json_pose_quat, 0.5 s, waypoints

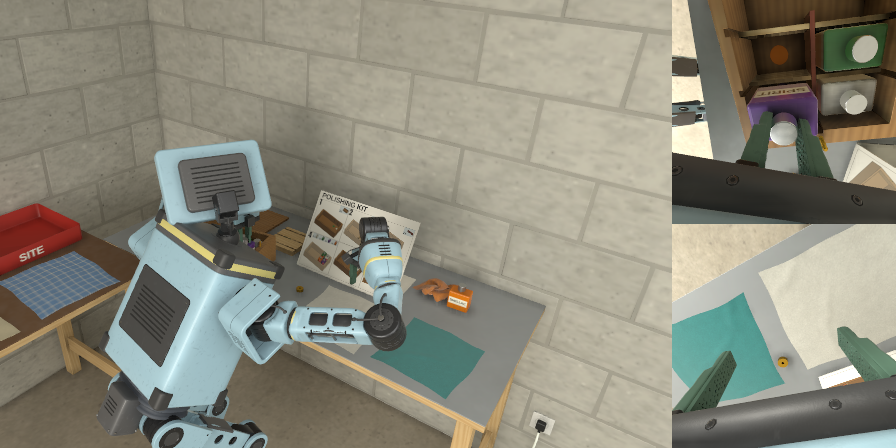R 411 -329 193, 0 0 -100, 1 100 0, 110. L 345 202 147, 0 0 -100, 100 5 0, 26. Base. Camera -644 -1161 1137, 64 60 -48, 70 -71 6
{"right": {"position": [0.411, -0.329, 0.193], "rotation": [0.002, 0.004, 1.000, -0.002], "gripper": 0.110}, "left": {"position": [0.345, 0.202, 0.147], "rotation": [0.002, 0.689, 0.725, 0.001], "gripper": 0.026}, "base": [0.000, 0.000, 0.000]}

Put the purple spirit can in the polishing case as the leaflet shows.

{"left": {"position": [0.345, 0.202, 0.110], "gripper": 0.000}}
